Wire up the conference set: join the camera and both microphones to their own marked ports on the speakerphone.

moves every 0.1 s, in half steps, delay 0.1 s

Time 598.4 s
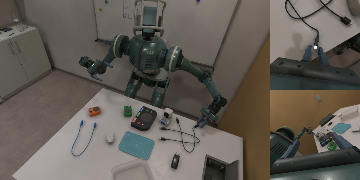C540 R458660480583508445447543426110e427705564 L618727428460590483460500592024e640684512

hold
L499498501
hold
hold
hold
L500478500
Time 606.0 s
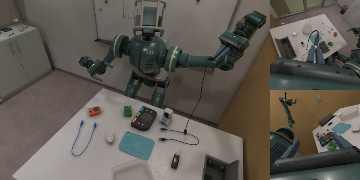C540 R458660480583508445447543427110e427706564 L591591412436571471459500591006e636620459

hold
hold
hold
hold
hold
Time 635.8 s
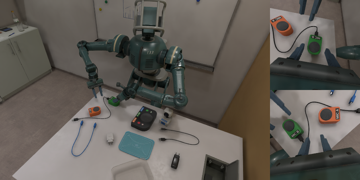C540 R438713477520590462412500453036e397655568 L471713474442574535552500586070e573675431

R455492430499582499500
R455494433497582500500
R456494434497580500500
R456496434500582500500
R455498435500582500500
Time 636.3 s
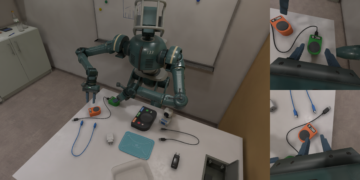C540 R426711459490590457403500523036e397662552 L471713474443574535552500586070e573675431

R455506435499580501500
R456514437499580501500
R460522441499580501500e533520407
R463526447499578501500e538518413
R467524457499564501500
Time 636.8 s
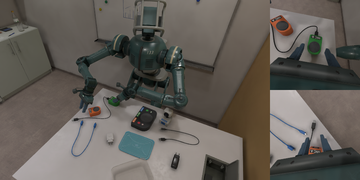C540 R414715443463589475443500582036e403670528 L471713474443574535552500586070e573675431

R478520468499546501500
R488510484499524501500
R497504494500508500500
hold
hold
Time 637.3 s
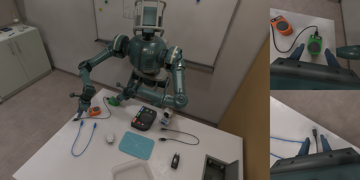C540 R410718437457589486469500595036e410673516 L471713474443574535552500586070e573675431

hold
R482516495500502500497
R466532491
R470544492
R485546495
R494538497
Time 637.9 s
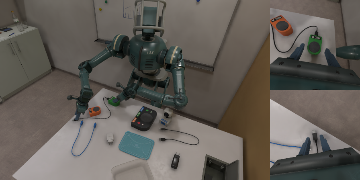C540 R405723436457589487470500595033e410674516 L471713474443574535552500586070e573675431

R499524499
R500510500
hold
hold
R500504500500500500467
R500500500
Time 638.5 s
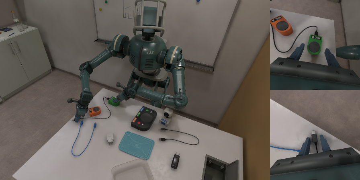C540 R405728436456589486470500595033e411676516 L471713474443574535552500586070e573675431

hold
hold
hold
hold
hold
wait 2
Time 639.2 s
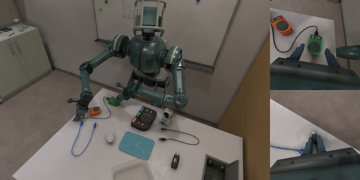C540 R405728436456589486470500595015e411676516 L471713474443574535552500586070e573675431

R501476501 L519496485500498500470
R508454500500496500500 L542494465501498501500
R535440502500476500500 L566490448
R566444506500454500500 L580488437503500503500
R587450510500436500500 L588486430501498504500e609468512
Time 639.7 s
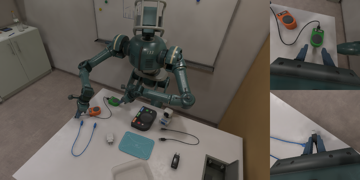C540 R410719436458589481459500591015e409673517 L481711466442574534551500586042e584673430

R599462510500426500500 L588486430503498503500e607466519
R604476511501420499500 L588486430503498503500e598468527
R609484512501420499500 L588488430503498503500
R610492513500422500500 L589488428503498503500
R609498515500424500500 L588488430503500503500
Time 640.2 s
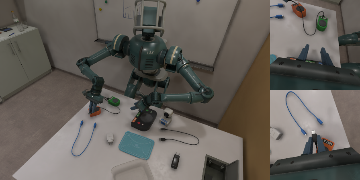C540 R436711439479589459411500545015e405670523 L505707448438571535549500587040e611665436

R607502516500424500500 L588488430501500504500
R611506518500422500500 L586492428501498504500
R616510519501418499500 L586510431503498503500
R613516519501420499500 L579528438503500503500
R611522521500420500500e516504471 L562538449
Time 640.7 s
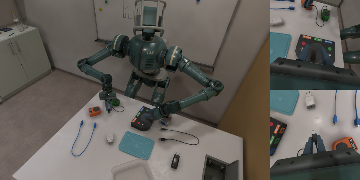C540 R465712444511589456403500476015e406671522 L528707429436568535548500588040e627659446

R610526522500422500500 L540538467501500501500
R606530523500424500500 L519524485
R601534525500428500500 L507510496
R580532520500440500500
R556524515500456500500
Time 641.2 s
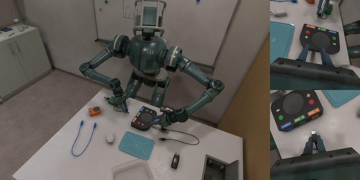C540 R493720450536589473440500420015e413674512 L536713423435567536548500588040e629659448

R530512508500476500500
hold
hold
hold
hold
R504504499 L497506500496500496500
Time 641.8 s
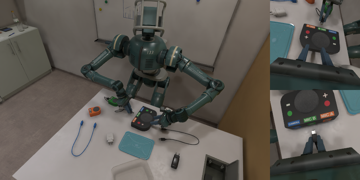C540 R498722451540589478452500412015e416676508 L535713423435567536548500588040e629659448

R507510499 L496512499492500489500
R510512499 L493520498489500480500
R510510499 L492522500488500476500
R510510499 L492520500488500479500
R507510499 L494516500490498484500
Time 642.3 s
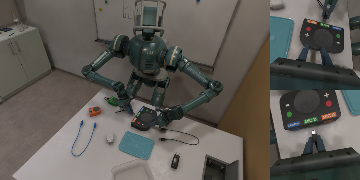C540 R500724451540589478452500412015e417677508 L534717423445578530548500588040e627660446

R504508499 L497516500
L500516500
L500516500
L501518501
R500500500 L501520501
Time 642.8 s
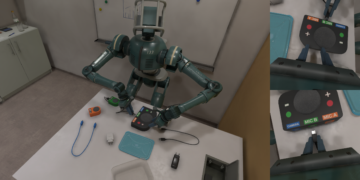C540 R501725451540589478452500412015e418678507 L533719423449581527547500588040e625660445

hold
hold
L501520501497500497500
hold
hold
hold
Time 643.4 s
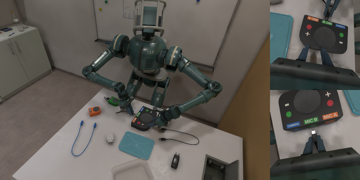C540 R501725451540589478452500412015e418678507 L533719423449581528547500588040e625660445

R510500493
R519500488
R519502488
R513502490
R511500492
R510500493
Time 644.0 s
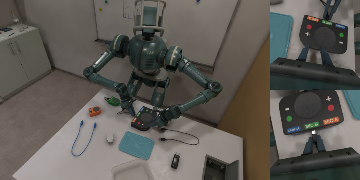C540 R505726449540589478452500412015e421678504 L533719423449581528547500588040e625660445

R509502495
hold
hold
R513504493500500497500 L499520501499500499500
R520502489499500496500 L497520503500500500500
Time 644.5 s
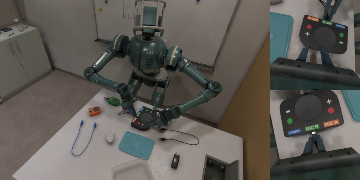C540 R506725448540589478452500412015e422678503 L533719423449581528547500588040e625660445

R521502488499500496500 L491520505499500501500e496500496
R521502488497500494500 L489520508499500501500
R521504488 L484522510
R526504486496500493500 L481522512500500503500
L479522512
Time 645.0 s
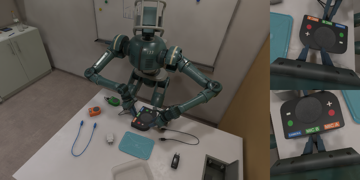C540 R507725447540589478452500412015e423679502 L533719423449582528547499588040e625660444

R526504486495500491500
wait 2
R523504489496500493500 L484522510
R519502490497500494500 L489520508
R513502493499500496500 L491520505500500503500
R510502496499500499500 L497520503499500501500
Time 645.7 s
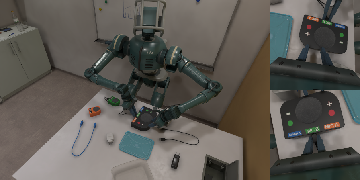C540 R507725447540589478453500412015e423679502 L533719423449581528547499588040e625660444

R503502500500500500500 L499520501497500500500
R497502503501500501500 L501520501497500497500
hold
hold
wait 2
R499502501500500500512
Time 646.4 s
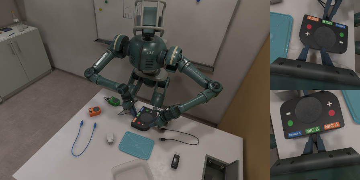C540 R507725447540589478452500412015e423678502 L533720423449582528547500588040e625660444

hold
hold
hold
R497500500 L500514503
R490490504 L500496503
R481478510 L501472501499496499496
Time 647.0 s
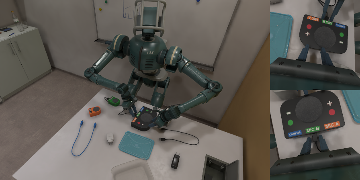C540 R507725448540589478452500412027e423679503 L533720423449582528548500588040e625660444

R470462515 L500448497497482500500
R464452521 L500444492499462499500
R467458518 L500462489500442497500
R477472514 L502480487500426494500
R487486507 L504492487500420494500
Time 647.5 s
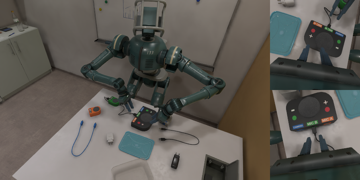C540 R500716452540589478452500412027e416674507 L534710422446583514524500597036e630655448

L506498489499418496500
R500500500 L507500487501418496500
L510500487501418496500
L510502487504418496500
L512504489503416497500
